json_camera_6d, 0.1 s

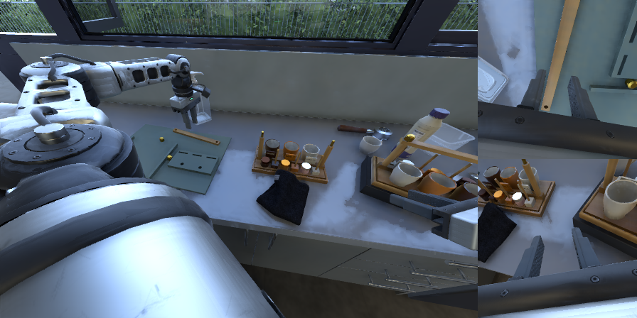R 377 88 358, -19 -16 97, 97 -16 16, 41. L -193 -147 653, 0 70 71, -41 65 -64, 33. Base. Head 48 45. Camera 439, 0 -71 -71
{"right": {"position": [0.377, 0.088, 0.358], "rotation": [-0.134, -0.974, -0.183, 0.973, -0.164, 0.162], "gripper": 0.041}, "left": {"position": [-0.193, -0.147, 0.653], "rotation": [0.912, 0.292, -0.287, -0.409, 0.649, -0.642], "gripper": 0.033}, "base": [0.000, 0.000, 0.000], "head": [0.831, 0.785]}

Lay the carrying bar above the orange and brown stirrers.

{"right": {"position": [0.377, 0.088, 0.358], "rotation": [-0.134, -0.974, -0.183, 0.973, -0.164, 0.162], "gripper": 0.041}, "left": {"position": [-0.192, -0.139, 0.660], "rotation": [0.912, 0.292, -0.287, -0.410, 0.649, -0.641], "gripper": 0.033}, "base": [0.000, 0.000, 0.000], "head": [0.830, 0.785]}
